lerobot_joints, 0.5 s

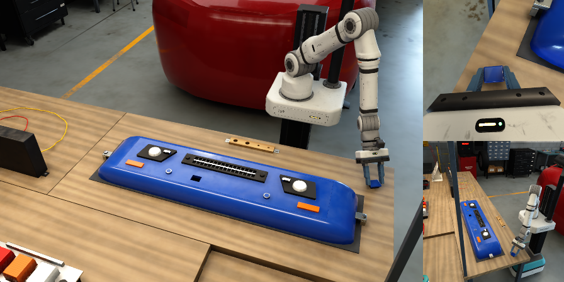R joints -48 41 122 -148 24 -14, 477 393 27, 56 30 -77, 47 -88 0, 42. Torso joints 544. Base. Camera 1667 212 1060, -73 -30 -62, -36 93 -2
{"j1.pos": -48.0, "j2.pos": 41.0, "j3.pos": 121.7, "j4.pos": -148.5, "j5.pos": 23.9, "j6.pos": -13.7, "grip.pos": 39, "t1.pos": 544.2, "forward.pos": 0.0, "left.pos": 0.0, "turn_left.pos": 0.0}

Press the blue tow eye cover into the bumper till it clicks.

{"j1.pos": -45.1, "j2.pos": 34.7, "j3.pos": 124.4, "j4.pos": -145.6, "j5.pos": 20.5, "j6.pos": -20.0, "grip.pos": 27, "t1.pos": 544.2, "forward.pos": 0.0, "left.pos": 0.0, "turn_left.pos": 0.0}
